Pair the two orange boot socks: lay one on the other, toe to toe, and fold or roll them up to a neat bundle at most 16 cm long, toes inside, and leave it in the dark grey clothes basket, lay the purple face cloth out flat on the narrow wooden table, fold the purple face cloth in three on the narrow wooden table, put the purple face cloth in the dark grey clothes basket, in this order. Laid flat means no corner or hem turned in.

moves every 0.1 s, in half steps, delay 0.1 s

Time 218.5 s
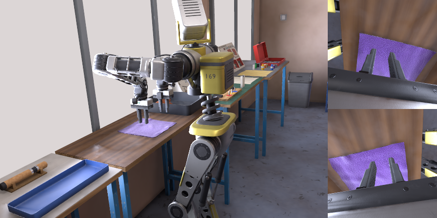C517 R495637685500600501586501448029e538559739 L468637640499600500414499552029e434548586

R563530458508500512500 L565528458508498510500
R541520471504500508500 L543518473506498508500
R516508488502500504497 L518508490502500502497
R502500498500500500500 L502502498
hold
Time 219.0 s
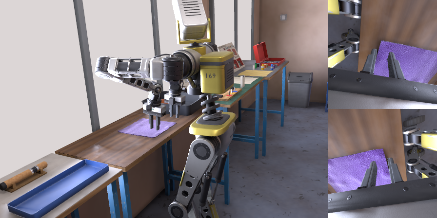C517 R507643678492600505585509448026e538566738 L480643633493600505415491551026e435552591

hold
hold
R500534504 L500534500498498502500
R502564504500498498500 L500564500
R502558502 L500558500
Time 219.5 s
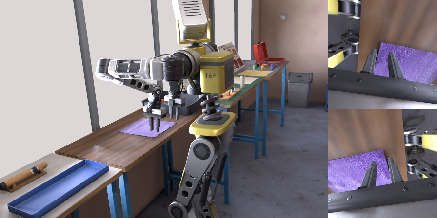C517 R507648678492600505585509449026e538567738 L480648633492600504414491551026e435554592

R500532500 L498532500
R498514502 L496514502
R494506504500500502493 L494506504500500500493
R492504506 L490504506
R490504508500500500487 L488504508500500500489
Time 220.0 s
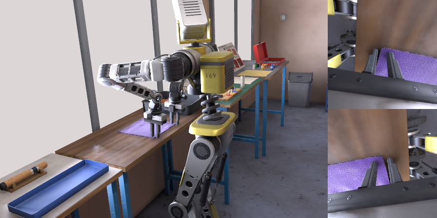C517 R506654678492600505586509449019e538571737 L479654633492600504414491551019e436560593

R490504508 L490504506
R490506506500500500493 L490504506500500500493
R492506506500500500493 L490506504500498500493
R494506506500500500495 L492508502
L494508502
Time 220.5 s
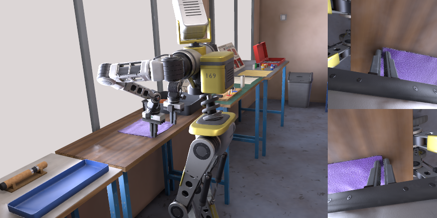C517 R504653679492600504586509450007e538570737 L478653634493600505414491550008e435560592

hold
hold
R480472517494502486500 L476470511490500490500
R461438529487502474500e488438506 L457436523485500478500
R453438529485500474500 L455436531487500474495
R455456525487500480500 L459456529489500478500
